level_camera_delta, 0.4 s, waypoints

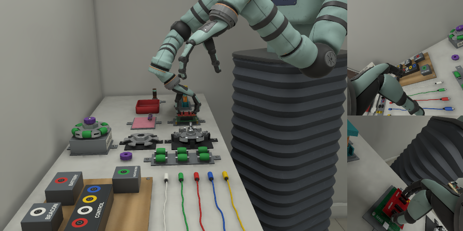R 41 364 1236, 0 100 0, 100 0 1, 52, tips 12 6 104, 18 69 105, 4 72 105. L 58 128 755, 0 100 0, 86 0 51, 81, tips 13 10 103, 18 -89 104, 3 -90 105. Base. Camera 409, -1 29 96, 100 3 0

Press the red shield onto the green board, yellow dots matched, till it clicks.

R500513500500500500485t501514499i500491499m500496500 L500500500500500500500 B500500500
